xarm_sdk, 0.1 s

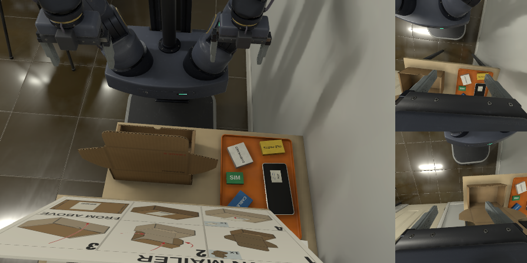R 418 -157 338, 0 0 -100, 0 100 0, 110. L 321 198 269, 0 0 -100, 0 100 0, 110. Base. Camera 903 72 890, -50 4 -87, -2 100 6
right.set_servo_cartesian([418.3, -156.6, 337.9, 179.9, -0.1, 180.0])
right.set_gripper_position(850)
left.set_servo_cartesian([320.6, 197.8, 269.2, 179.9, -0.2, -180.0])
left.set_gripper_position(850)
base.move(0.0, 0.0, 0.0)

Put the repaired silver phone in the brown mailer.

right.set_servo_cartesian([418.0, -156.7, 338.0, 180.0, -0.1, 180.0])
left.set_servo_cartesian([320.1, 197.7, 269.5, 180.0, -0.1, -180.0])
base.move(4.4, -10.4, -1.9)
